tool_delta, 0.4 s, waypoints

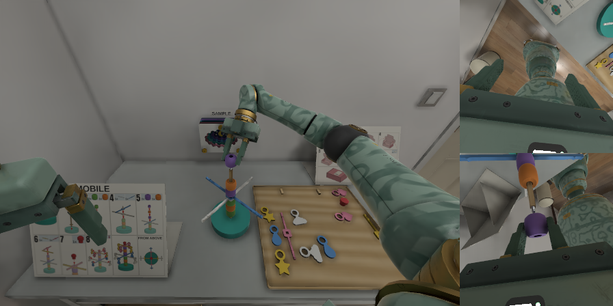R 5 298 401, -31 74 -60, 89 0 -46, 36. L -233 217 92, 0 100 0, 89 0 46, 110. Base. Head -27 34. Camera 615, 0 57 82, 100 0 0

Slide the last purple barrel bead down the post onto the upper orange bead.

R512500513500500500490 L500500499500500500500 B500500500 E501502
